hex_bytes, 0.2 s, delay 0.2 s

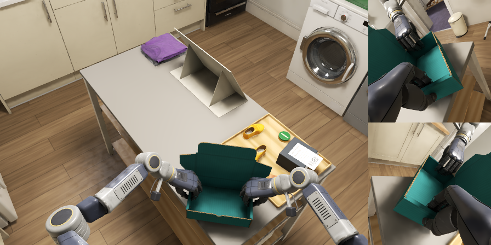R 233 1030 497, -10 99 2, -97 -10 20, 4, tips 15 35 124, 21 54 125, 4 55 125, -13 56 122, -28 57 109. L 14 1031 526, 10 99 0, -99 10 5, 5, tips 16 -40 124, 21 -58 125, 4 -61 125, -13 -63 122, -27 -66 109. Base. Camera 1111, 0 76 65, 100 0 0

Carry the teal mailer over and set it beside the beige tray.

8027F87FF800800800FFF7EF7F180D8008008008008008008008008008008008008037F87FE800800800FFF8008008008008008008008008008008008008008008008295F18D9
